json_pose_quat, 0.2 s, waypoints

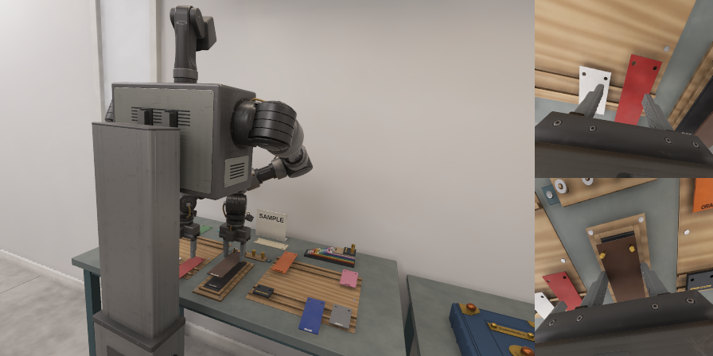R 281 -41 915, 0 0 -100, 6 -100 0, 57. L 216 143 906, 0 0 -100, 6 -100 0, 68. Base. Camera -576 -549 1437, 89 41 -21, 43 -90 7
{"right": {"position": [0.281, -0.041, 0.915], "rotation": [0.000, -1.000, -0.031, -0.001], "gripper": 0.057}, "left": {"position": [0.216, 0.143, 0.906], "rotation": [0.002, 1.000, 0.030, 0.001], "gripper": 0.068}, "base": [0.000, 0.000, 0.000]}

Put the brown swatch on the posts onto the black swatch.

{"right": {"position": [0.281, -0.042, 0.892], "rotation": [0.001, -1.000, -0.030, -0.001], "gripper": 0.047}}
